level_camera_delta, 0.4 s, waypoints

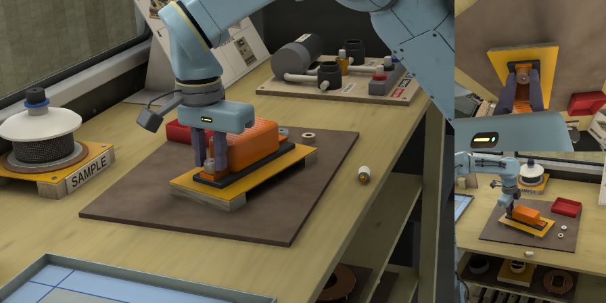R -58 404 971, 0 100 0, -85 0 53, 22. Camera 1331, -2 38 93, 100 6 0

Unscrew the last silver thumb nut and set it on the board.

R498500500500490500515
